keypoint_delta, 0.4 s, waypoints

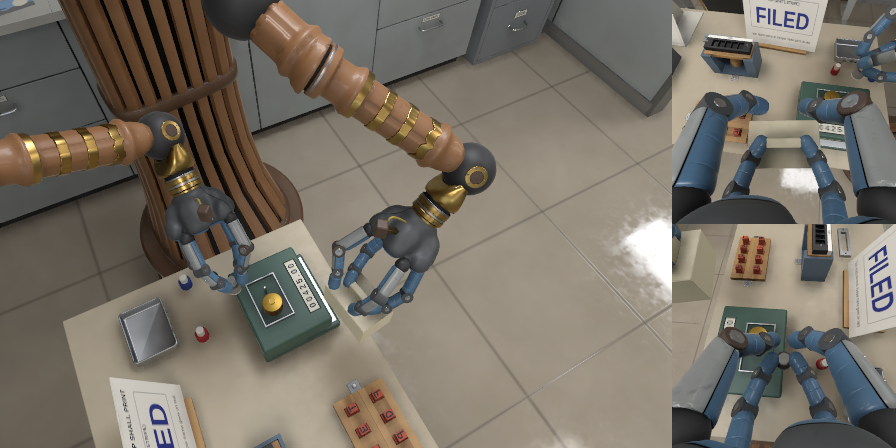R -173 826 413, 40 68 -61, -85 52 3, 22, tips 0 -20 179, 20 0 179, 1 21 179, -21 -1 179. L 53 780 366, -60 67 -44, -80 -53 28, 61, tips 0 39 179, 40 0 179, 3 -42 179, -41 3 179. Camera 995, 2 84 55, 100 -3 0

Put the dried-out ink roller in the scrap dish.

R456522494440508472468492484t500499500i500500500m495495498r504504498 L501500500512509497488493505t500501500i500500500m471541474r541472474
